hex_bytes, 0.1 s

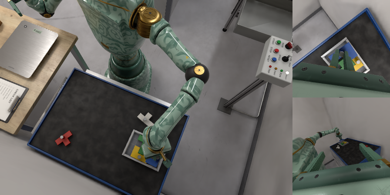R -485 679 638, 60 7 -79, -80 4 -60, 110. L 51 920 28, 9 95 -31, -96 0 -28, 15. Base. Camera 1963, 0 95 32, 100 0 0

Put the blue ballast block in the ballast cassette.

8008008008008008000007E87F886B8017F17F5FF3800800800
